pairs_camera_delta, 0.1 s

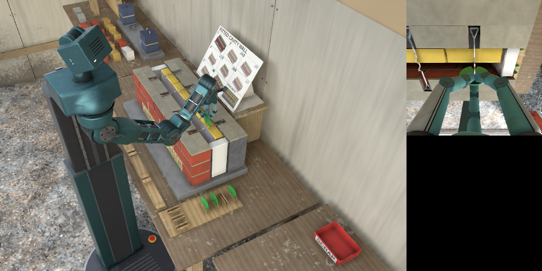R 19 -98 1778, -1 73 69, -4 69 -73, 1, tips 0 -7 152, 7 4 152, -10 6 153. Base. Camera 2245, 0 -73 -68

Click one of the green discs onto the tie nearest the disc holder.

position x=+1 y=+3 z=+3 rotation rx=-1.0 ry=-1.0 rz=+1.1 grip=-1 thumb thumb_x=+0 thumb_y=+9 thumb_z=-5 index index_x=-12 index_y=-7 index_z=-7 middle middle_x=+14 middle_y=-8 middle_z=-8 | base forward=+0 left=+0 turn_left=+0.0
